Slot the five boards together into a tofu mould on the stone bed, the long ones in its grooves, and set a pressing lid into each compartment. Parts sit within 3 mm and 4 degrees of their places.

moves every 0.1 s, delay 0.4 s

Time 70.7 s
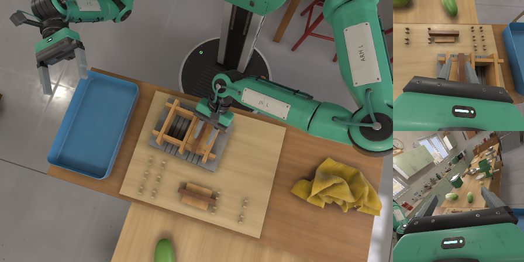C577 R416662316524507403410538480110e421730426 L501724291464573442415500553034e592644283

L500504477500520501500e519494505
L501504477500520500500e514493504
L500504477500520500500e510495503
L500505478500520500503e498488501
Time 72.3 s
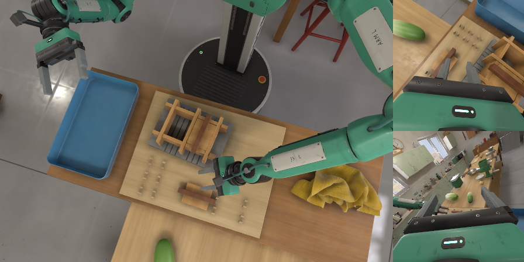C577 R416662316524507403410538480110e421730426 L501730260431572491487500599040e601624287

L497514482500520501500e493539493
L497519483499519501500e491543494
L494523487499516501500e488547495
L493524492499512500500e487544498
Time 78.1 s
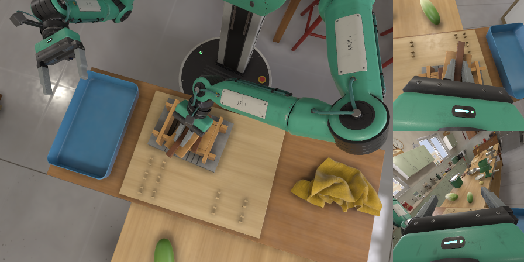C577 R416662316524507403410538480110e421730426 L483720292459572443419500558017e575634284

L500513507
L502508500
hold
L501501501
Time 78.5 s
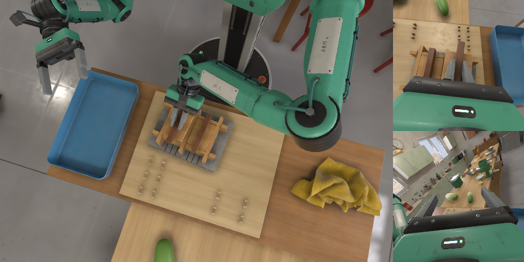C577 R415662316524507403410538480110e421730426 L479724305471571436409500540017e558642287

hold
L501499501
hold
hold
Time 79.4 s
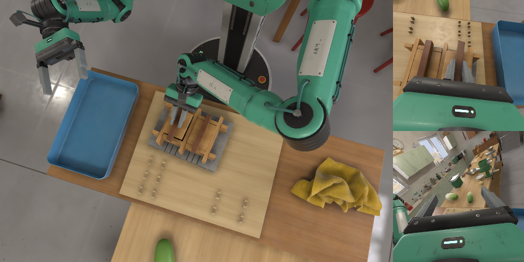C577 R416662316524507403410538480110e421730426 L479729307472572436408500540017e555645288

L502505499
L501505500
L501505501
L501506501
L501506501
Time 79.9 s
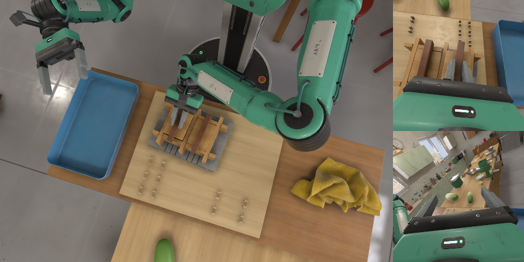C577 R416662316524507403410538480110e421730426 L480730306472572436408500540017e556646288

L501505501
L502504501
hold
hold
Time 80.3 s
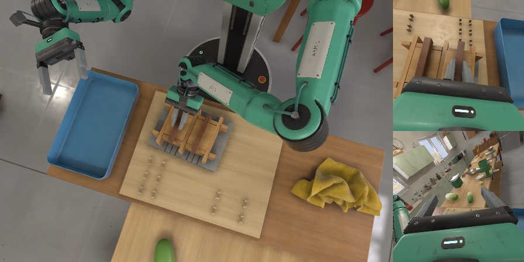C577 R416662316524507403410538480110e421730426 L480733306472571436408500540017e555648288

L501500500
Le498499501
hold
hold
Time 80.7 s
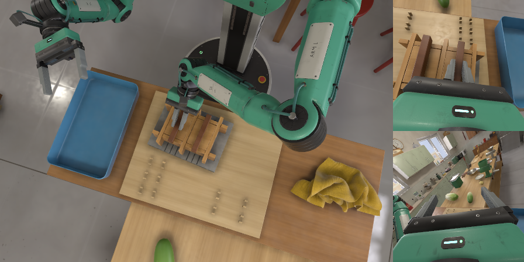C577 R416662316524507403410538480110e421730426 L480735306472571436408500540017e555650288

L501500500500499500517
hold
hold
hold
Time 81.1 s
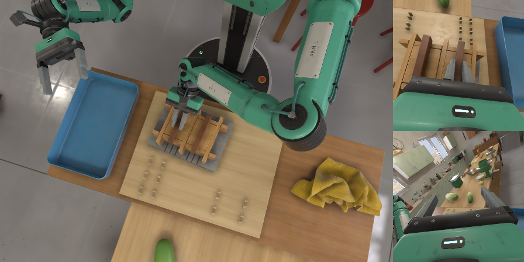C577 R416662316524507403410538480110e421730426 L480735306472571436408500540017e555649288

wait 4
L502499500
hold
hold
hold
L503490503
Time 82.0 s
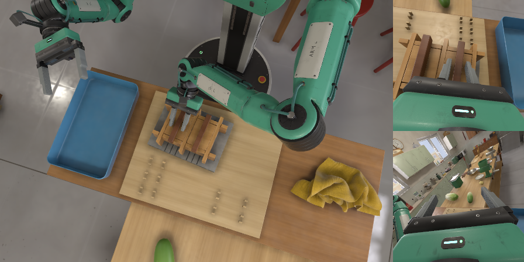C577 R416662316524507403410538480110e421730426 L480735306473571435408500539034e554649288

L504480507
L507468514
L510461522
L514459529
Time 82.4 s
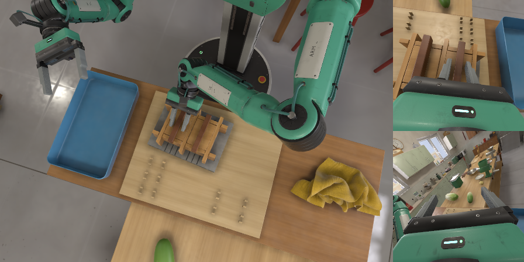C577 R416662316524507403410538480110e421730426 L480735306473571435408500539034e555649288

L515461533e494477503
L514465531
L512470526
L509479518500500500500
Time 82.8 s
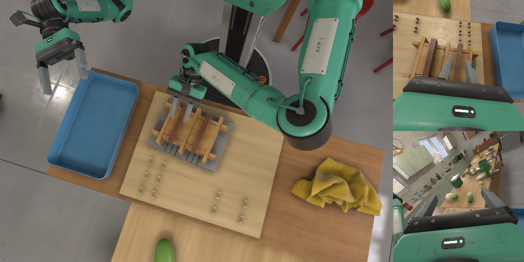C577 R416662316524507403410538480110e421730426 L483721313473571436408500539034e555643288

L506486511
L504492505
L502496502
hold
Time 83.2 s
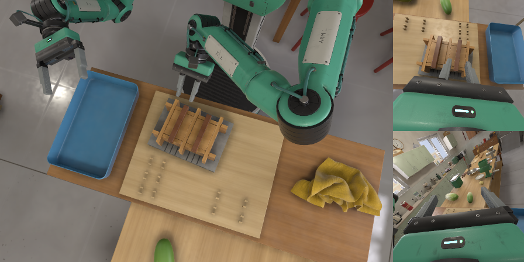C577 R415662316524507403410538480110e421730426 L488707325472571436408500539034e553635290

hold
hold
hold
hold
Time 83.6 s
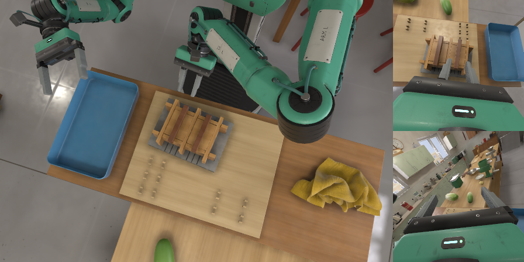C577 R416662316524507403410538480110e421730426 L489705327472571436408500539034e552633290

hold
hold
hold
hold
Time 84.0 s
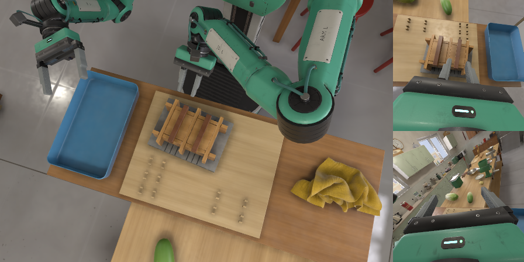C577 R416662316524507403410538480110e421730426 L489705327472571436408500539034e552633290

hold
hold
hold
hold
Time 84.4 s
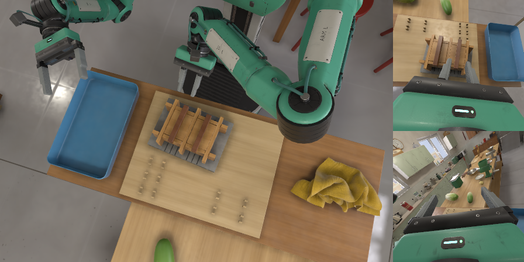C577 R416662316524507403410538480110e421730426 L489705327472571436408500539034e552633290

done
